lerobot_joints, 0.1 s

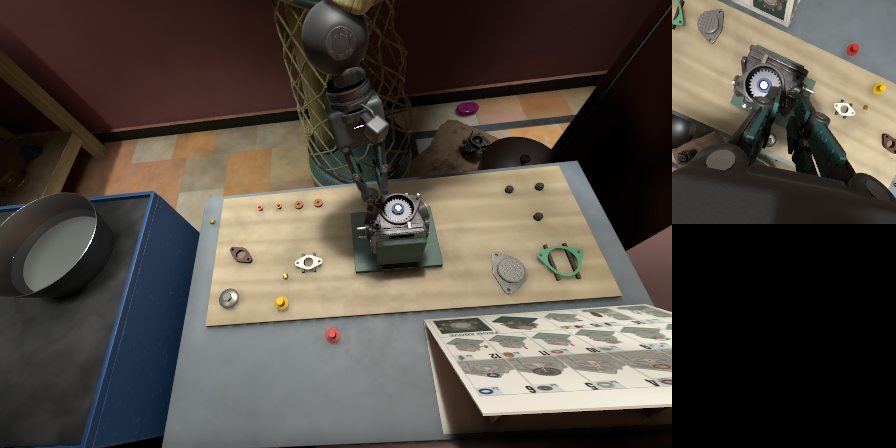R joints 132 1 -47 123 101 -36 94, 573 -587 210, 36 -12 -93, -59 -80 -12, 20. Torso joints 743. Camera 785 -843 670, -39 29 -87, 74 67 -10
{"j1.pos": 131.9, "j2.pos": 0.8, "j3.pos": -46.5, "j4.pos": 123.4, "j5.pos": 100.8, "j6.pos": -36.5, "j7.pos": 93.8, "grip.pos": 18, "t1.pos": 742.8}

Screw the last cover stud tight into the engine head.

{"j1.pos": 130.0, "j2.pos": -0.6, "j3.pos": -47.7, "j4.pos": 120.2, "j5.pos": 87.9, "j6.pos": -37.5, "j7.pos": 92.8, "grip.pos": 18, "t1.pos": 742.9}
